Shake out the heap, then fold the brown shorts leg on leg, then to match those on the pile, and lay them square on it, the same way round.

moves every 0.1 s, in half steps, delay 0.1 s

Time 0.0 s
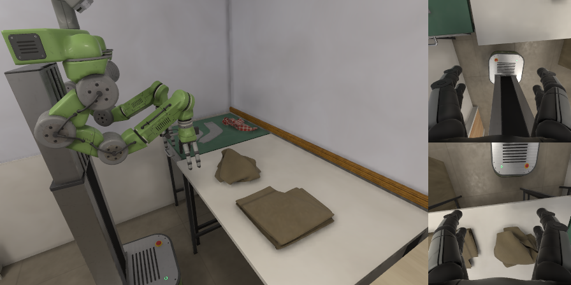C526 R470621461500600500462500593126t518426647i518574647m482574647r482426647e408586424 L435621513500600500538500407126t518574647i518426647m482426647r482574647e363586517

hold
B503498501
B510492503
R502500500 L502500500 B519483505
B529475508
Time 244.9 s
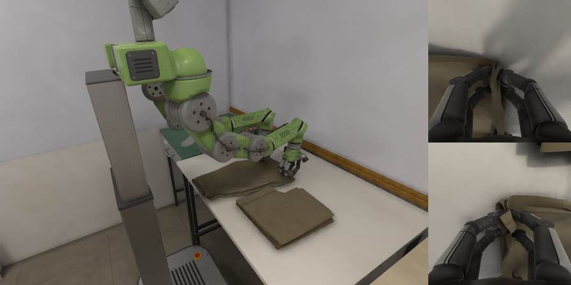C526 R589666486495600497412495453003t518504645i518522645m482519645r482500644e531600440 L564666527495600498588505546002t518500646i518482646m482484645r482501645e492599506

R474468485503500492500 L474468489505500491500
R469462482505500489500 L470464486507500491500
R463458477505500489500 L463462483507500489500
R456456473505500489500 L459460479507500489500
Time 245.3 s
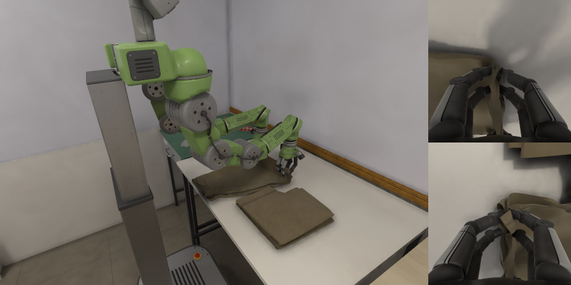C526 R585660484502600501412502453003t518503645i518522645m482519645r482500644e524606435 L559660525502600501588498547002t518500646i518483646m482484645r482501645e484603502

R452454472505500489500 L455458478507500489500
R448452472505498489500 L452456476507500489500
R448450472506498487500 L453456478507500489500
R452450474506500487500r500531477 L455456478507500489500
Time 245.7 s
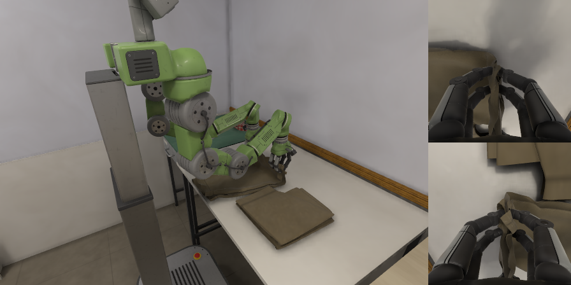C526 R575650479511599505412512453002t518503645i518522645m482519645r482500644e512610426 L550650520512599506588487546002t518500646i518483646m482484645r482501645e470607497

R454452474505500489500 L457458477507500489500
R456456475505500489500 L459460479507500489500
R459458477505500489500 L461462481505500489500r500468477
R461460479505500491500t500522484 L463464483505500491500
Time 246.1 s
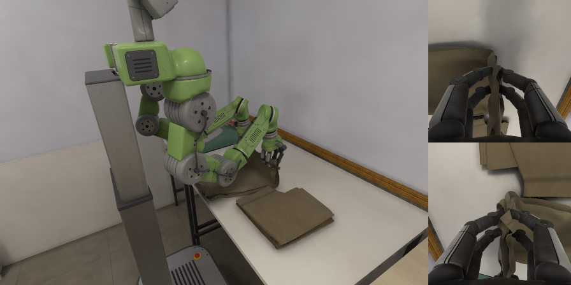C526 R565639473521597511414523454002t518503645i518521645m482519645r482500644e501612419 L541641515521597511586476545002t518500646i518483646m482484645r482501645e458608493

R463462481503500492500 L466466484505500491500
R467466482503500492500 L470470486505500491500
R472470484503500494500 L474474487505500493500
R478476485503500496500 L478478489503500496500
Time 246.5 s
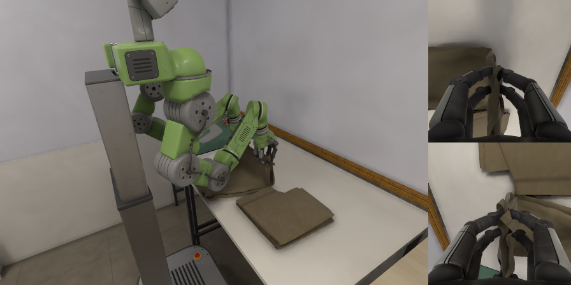C526 R557631469528595514416531455002t518503645i518521645m482519645r482500645e494612413 L534634512528595514584468544001t518500646i518483646m482484645r482502645e449609491

R487486492 L485488494502498498500
R496494497500500498500
hold
R500500498
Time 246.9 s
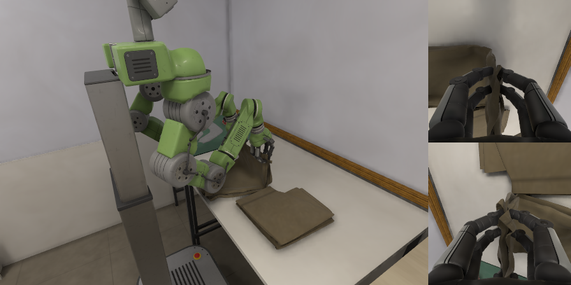C526 R554628468530594516417534456002t518503645i518521645m482519645r482500645e492611411 L531631510531594516583465544001t518500646i518483645m482484645r482502645e445609490

hold
hold
hold
hold
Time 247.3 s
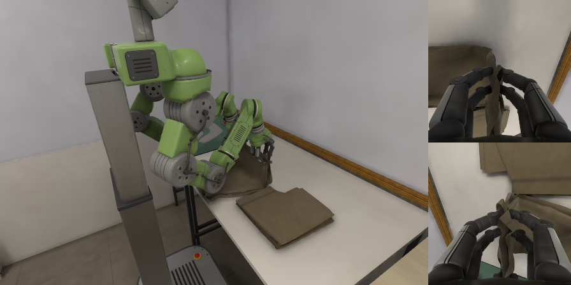C526 R554628468531594516417534456002t518503645i518521645m482519645r482500645e492611411 L531631510530594516583466544001t518500646i518483645m482484645r482502645e445609490

hold
hold
R491506493 L491506495
R480514488 L483512490
R474520485 L476518487
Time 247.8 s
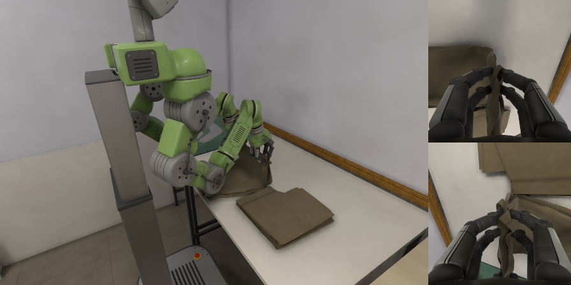C526 R554628467531594516417534456002t518503645i518521645m482519645r482500645e491612410 L531631510530594516583466544001t518500646i518483645m482485645r482502645e444609490

R470522484 L474522485
R468526484 L472524486502502500500
R465526482 L468526484
R463530481 L465528482
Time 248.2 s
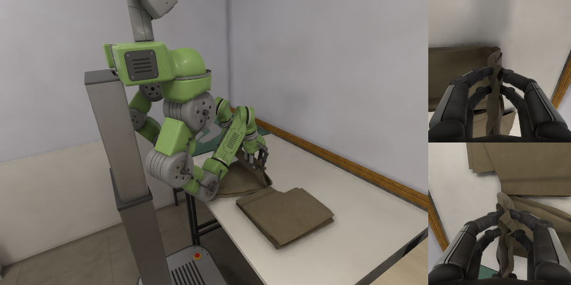C526 R547634464531594516417534456002t518503645i518521645m482519645r482500645e486615404 L524637506531594517583465543001t518500646i518483645m482485645r482502645e438611489

R459534479500500502500 L465530480
R459534479 L463532479
R459534479 L461532479
R457536479 L461532479
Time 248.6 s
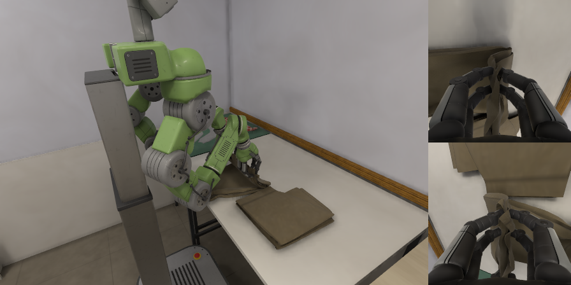C526 R538642460530594516417534456002t518503645i518521645m482519645r482500645e479617396 L517643502531594517583465543001t518500646i518483645m482485645r482502645e428614488

R459536479 L461534481
R461534479 L463534481
R461534479 L465532480
R463534481 L465530482
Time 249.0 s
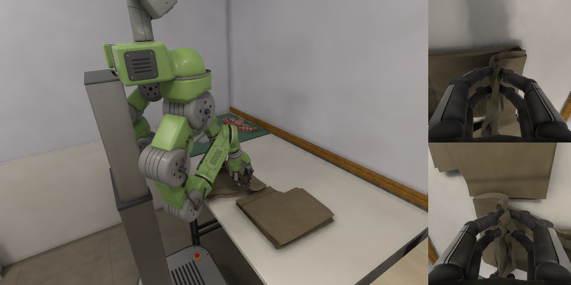C526 R529650455530594516417534456002t518503645i518521645m482519645r482500645e473618385 L509651498531594517583465543001t518500646i518483645m482485645r482502645e417615489

R465532482 L468528484
R470528484 L472526486
R472526486 L474524487
R476522487 L478520489
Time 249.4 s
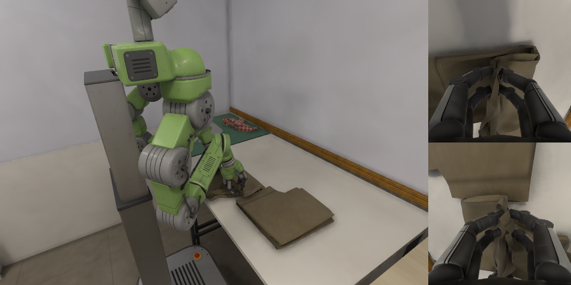C526 R523656452530594516417534456002t518503645i518521645m482519645r482500645e470617376 L503656495531594517583465543001t518500646i518483645m482485645r482502645e409615492

R481518490 L483516490
R489510493 L489510493
hold
R500502498
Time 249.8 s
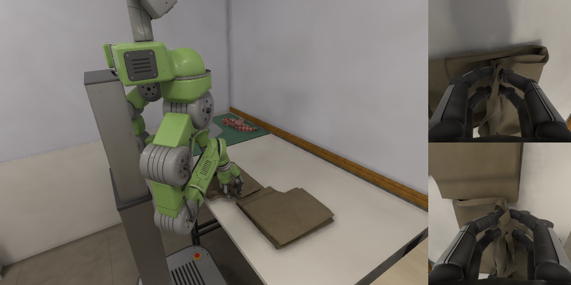C526 R519659450530594516417534456002t518503645i518521645m482519645r482500645e470615371 L499660492531594517583465543001t518500646i518483645m482485645r482502645e405614494

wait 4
L500500502
hold
hold
R496502499499500504500t500522485i500466484m500467483r500531477 L498500498497500504500t500476484i500535481m500533482r500468477
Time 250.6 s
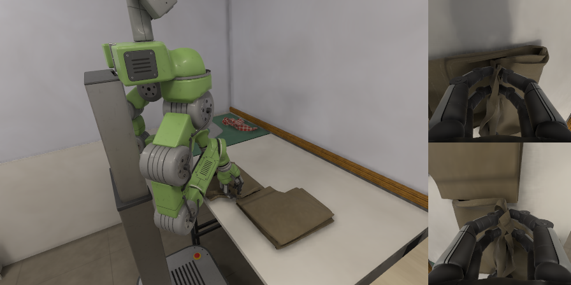C526 R519659449530594515417534456002t518503645i518521645m482519645r482500645e470615371 L499660493531594517583465543001t518500646i518483645m482485645r482502645e405614494

R494502497497500508500t500509492i500476490m500477490r500518487 L496500497495500509500t500488491i500525488m500523489r500481487
R494500497495500511500t500484500i500495499m500497499r500490499 L494498497495500511500t500513499i500503498m500501499r500509499
R492500497495500511500t500471502i500510502m500512502r500470502 L494498497495500511500t500527501i500486501m500485502r500529502
R491500495495500511500t500473502i500516502m500517502r500468502 L494500497493500511500t500527501i500481502m500480502r500532502
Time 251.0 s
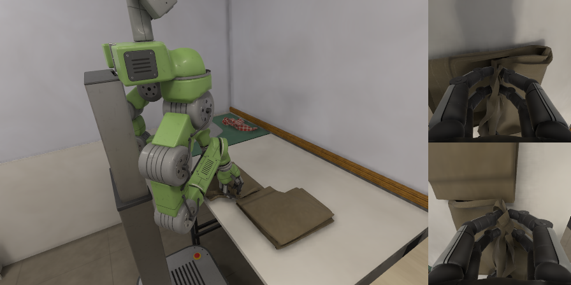C526 R518660449526596514416530455003t518500645i518520645m482518645r482499645e470615373 L498660492527595514584470544002t518502646i518484645m482485645r482502645e407614493

R494500497494500513500t500477501m500516502r500474501 L493500495493500511500t500523501i500482502m500482502r500525501
R494500497494500513500t500490500i500507500m500507500r500490500 L493498495494500513500t500509500i500492501m500492500r500510500
R494498497495500511500i500502500r500498500e502504518 L494498497494500513500i500498500m500498500r500502500
R494498497495500511500 L494500497493500511500t500499500m500501500r500499500
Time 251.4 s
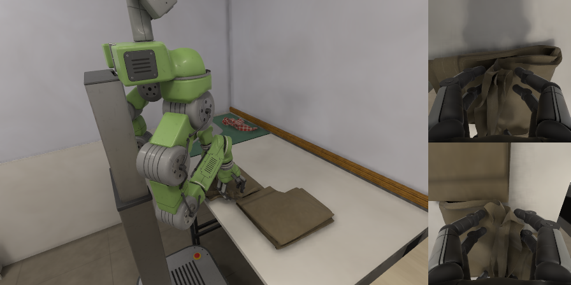C526 R516660448517598509413519454050t518467647i518533646m482534646r482466646e470615376 L496660491517598509587481546051t518534647i518467647m482466647r482534647e410614491

R494500497494500513500m500499500 L496498497493500511500m500501500
R494500497494500513500 L496498497494500513500
R496496499493500511500 L496498499494500513500
R496496499494500513500 L496496499494500513500
